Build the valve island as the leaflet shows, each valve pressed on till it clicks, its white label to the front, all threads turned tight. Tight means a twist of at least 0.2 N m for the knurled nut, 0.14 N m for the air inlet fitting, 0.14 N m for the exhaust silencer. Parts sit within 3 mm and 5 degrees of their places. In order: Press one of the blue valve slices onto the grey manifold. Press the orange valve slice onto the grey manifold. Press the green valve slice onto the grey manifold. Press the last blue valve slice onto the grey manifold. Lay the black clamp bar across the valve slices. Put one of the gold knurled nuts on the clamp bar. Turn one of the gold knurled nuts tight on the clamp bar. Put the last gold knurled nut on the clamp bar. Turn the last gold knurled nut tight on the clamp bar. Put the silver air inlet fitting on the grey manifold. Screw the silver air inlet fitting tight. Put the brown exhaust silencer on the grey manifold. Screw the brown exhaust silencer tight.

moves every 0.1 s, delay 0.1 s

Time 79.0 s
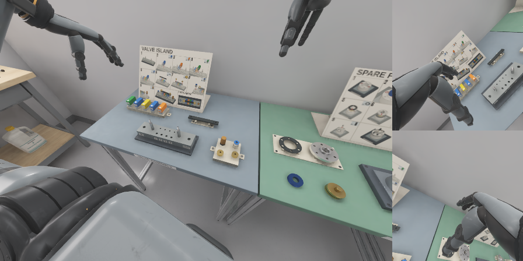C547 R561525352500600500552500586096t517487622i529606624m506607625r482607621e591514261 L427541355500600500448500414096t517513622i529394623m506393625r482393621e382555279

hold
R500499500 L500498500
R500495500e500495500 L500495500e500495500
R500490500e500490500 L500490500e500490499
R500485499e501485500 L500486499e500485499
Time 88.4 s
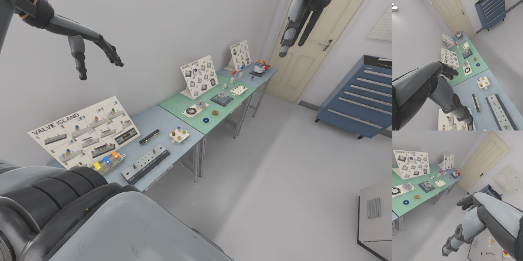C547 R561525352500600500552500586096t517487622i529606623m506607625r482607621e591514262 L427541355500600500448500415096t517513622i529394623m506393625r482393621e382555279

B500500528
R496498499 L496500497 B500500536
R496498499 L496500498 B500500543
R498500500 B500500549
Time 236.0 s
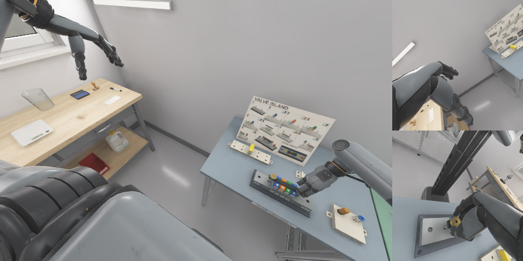C547 R621652298500600501412500453024t516526624i525567625m506566624r487540565e614574235 L426541355500600500448500414096t517513622i529394623m506393625r482393621e382556279

R500500501499458498500t502514496i500495499m500496498r500500498
R500499500499503499500t501514496i500494498m500495498r500500497
R500499499500541499500t501518494i499491497m500493497r500500497
R500500499500557500500t501519493i499489496r500500497e511501475
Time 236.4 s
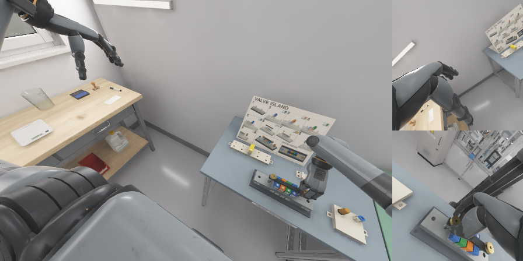C547 R621651298500600500443501418019t518529623i525566624m506563623r487540565e611573241 L426541355500600500448500415096t517513622i529394623m506393625r482393621e382555279

R500499499500560500500t502521493i499488497m500493497r500500497
R500499499500560500500m500493498r500500497
R500499499501560500500r500500497e516495447
R500499499501560500500t503519494i499490497
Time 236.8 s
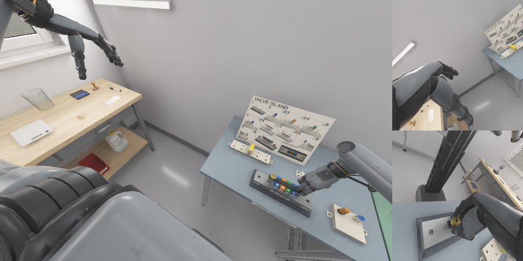C547 R621651298501600500401501488017t516530623i525565624m506563623r487540561e616574228 L426541355500600500448500415096t517513622i529394623m506393625r482393621e382555279

R500499499501559500500t502512497i500494498m500496498
R500499500501555500500t500502500i500499500m500499500r500500501e507481453
R500499500501547500500t500499500i500501500m500501500
R500499500501512500500t500499500i500501500m500501500e499501487
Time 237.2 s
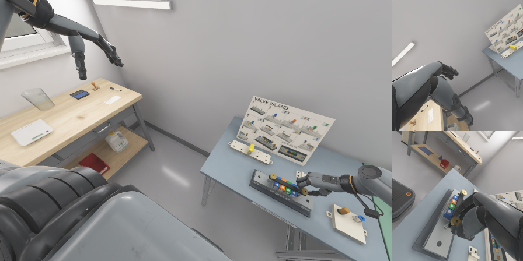C547 R621652298501600499426501567019t515529623i525565624m506563623r487540559e621569206 L426541355500600500448500415096t517513622i529394623m506393625r482393621e382555280

R500500500501472500500t500498500i500502500m500502500r500500501
R500501501500449500500t500498500i500502500m500502500
R500501501500442500500t501495500i500504500m500505500r500500502
R499500501500440500500t501495500m500505500r500500504
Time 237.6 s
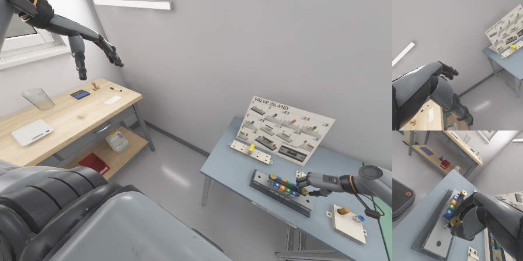C547 R622651298501600500413501550024t515527623i525568625m506566624r487540561e620573211 L426541355500600500448500415096t517513622i529394623m506393625r482393621e382556279

R498500500499440499500t501501500i500499500m500500501r500500506e488501558
R499499500499440499500t501506500i500495500m500497501
R500498500499440498500t500505500m500496500e486495544
R500499501499441498500t500501500i500499500m500500499
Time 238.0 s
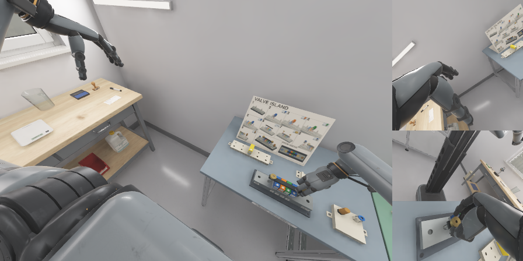C547 R621651298500600502406500465026t517525623i525568625m506568625r487540566e615575233 L426541355500600500448500414096t517513622i529394623m506393625r482393621e382555279

R501500501499442498500t501510497i500497498m500496498r500500498
R501500500499475499500t502521493i499491497m500491497r500500497
R500500499499522499500t503531488i499485495m500487495r500500497e502500496
R500500499500551499500t503532487i499484495m500487495r500500497
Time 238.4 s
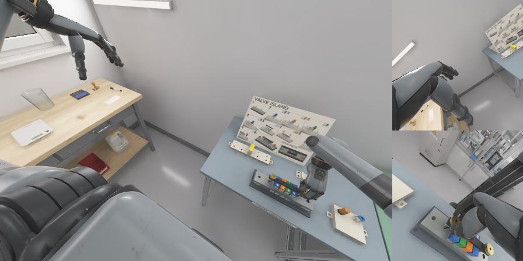C547 R621651299500600501450500413019t517529623i525566624m506564623r487540565e611574242 L427541355500600500448500415096t517513622i529394623m506393625r482393621e382555279

R500500499500559499500t504530487m500489495r500500497
R499499499500560500500t505529488m500488495r500500497e516499460
R499499499500561500500t505526490i499486496m500490496r500500497
R499499499500561500500t505523492i499489497m500491497r500500497
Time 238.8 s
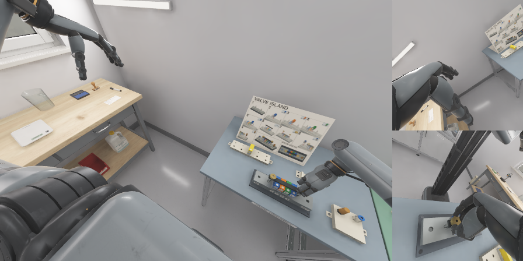C547 R621652299501600500403501475017t515531623i525565624m506563623r487540561e615574231 L426541355500600500448500415096t517513622i529394623m506393625r482393621e382555279

R499500499501560500500t504518495i499492498m500494498e512489442
R499500499501557500500t501508498i500496499m500497499r500501500
R499500499501554500500t499500500i500500499m500500499r500500502
R499500500501535500500t500499500i500501500m500501500
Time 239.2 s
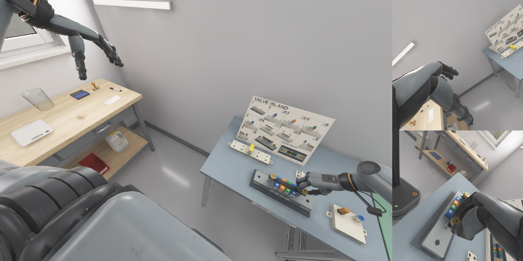C547 R621652299501600500418501558018t516530623i525565624m506563623r487540559e620571209 L426541355500600500448500415096t517513622i529394623m506393625r482393621e382555280

R500499500501495501500t500499500i500502500m500501500e498507500
R500500501500462500500t501499499i500502500m500502500
R500501501500446500500t500497500i500503500m500503500
R500500501500441500500t501494500i500504500m500506500r500500503
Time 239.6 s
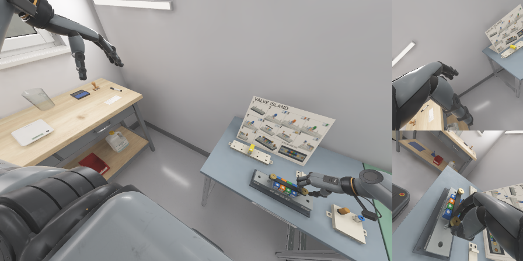C547 R622651298501600500420501560023t515527623i525567624m506566623r487540561e620572207 L426541355500600500448500415096t517513622i529394623m506393625r482393621e382555280

R499500501499440500500i500502501m500504501r500500504
R499500501499440499500m500503501r500500504e487497557
R499499500499440499500t500499500i500501500r500500503
R501498500499440498500r500500502
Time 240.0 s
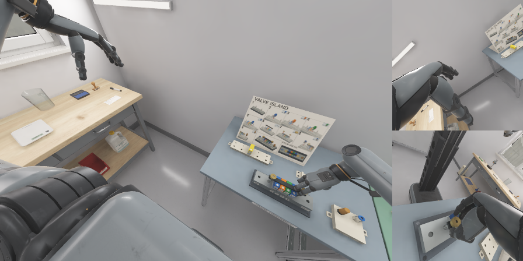C547 R621652298500600501403500477033t516522623i526571625m506571624r487540564e615575230 L426541355500600500448500414096t517513622i529394623m506393625r482393621e382555279

R501500500499440498500e488496528
R501499500499446498500r500500501
R501499500499467498500
hold
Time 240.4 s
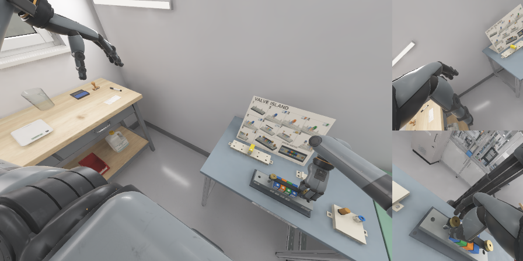C547 R621651298499600501453500412033t516522623i526572624m506571624r487540566e611573242 L426541355500600500448500414096t517513622i529394623m506393625r482393621e382555279

R501500500
hold
hold
Ri500501500
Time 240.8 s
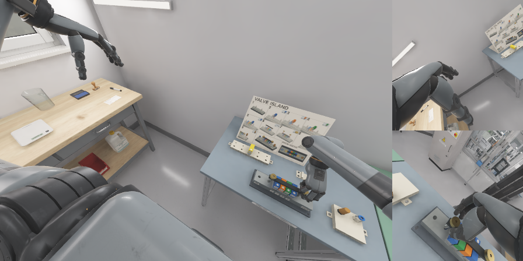C547 R621651299501600500462501408033t516522623i526572624m506571624r487540567e611573242 L426541355500600500448500415096t517513622i529394623m506393625r482393621e382555279

Rt501504500i500496500m500495500
R500500500500499500500
Rm500495500
R500500500500504500500t500503500i500496500m500497500
R500500500500525500500i500496500m500498500
